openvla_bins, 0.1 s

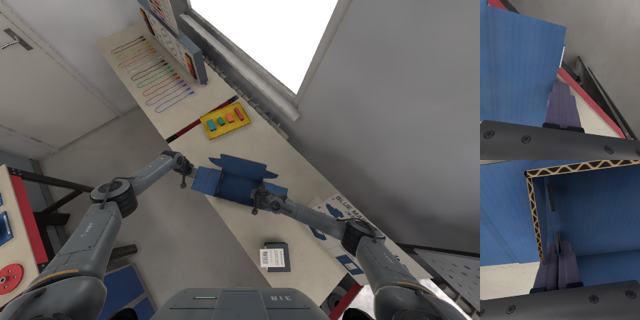R 113 175 922, 7 -2 100, -98 -17 7, 6. L -288 98 986, 2 35 94, -97 -22 10, 0. Base. Head 0 69. Camera 966, 0 -36 -93

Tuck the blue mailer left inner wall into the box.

128 128 128 128 128 128 0 129 128 127 130 130 127 0 128 128 128 128 128
